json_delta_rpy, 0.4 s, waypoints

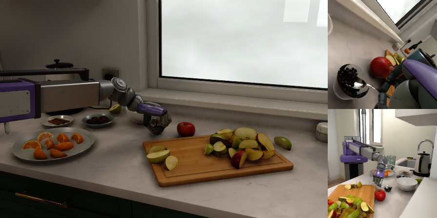R 758 318 31, 22 -17 -96, 95 -17 25, 0, tips 18 39 103, 20 55 103, 7 32 70, -7 28 64, -17 31 57. Camera 446 -675 470, 29 90 -32, 95 -31 0

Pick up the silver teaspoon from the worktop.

{"arm": {"position": {"x": -5.0, "y": -3.9, "z": -10.2}, "rotation": {"roll": 18.2, "pitch": -1.4, "yaw": -4.2}, "thumb": {"thumb_x": 1.2, "thumb_y": 5.4, "thumb_z": -3.2}, "index": {"index_x": 0.9, "index_y": -4.5, "index_z": -3.0}, "middle": {"middle_x": -0.1, "middle_y": -0.4, "middle_z": 0.4}, "ring": {"ring_x": -0.3, "ring_y": 0.2, "ring_z": -1.4}, "little": {"little_x": 0.5, "little_y": 0.1, "little_z": 1.4}}}
